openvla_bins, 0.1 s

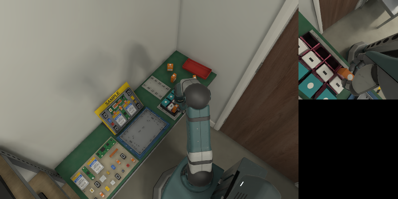R 162 34 1383, -44 9 89, 66 71 25, 14, tips 17 45 120, 23 72 100, 5 75 107. Base. Camera 2134, -5 -49 -87

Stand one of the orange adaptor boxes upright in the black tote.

128 130 132 128 128 128 0 128 128 128 128 128 128 128 128 128 128 128 128
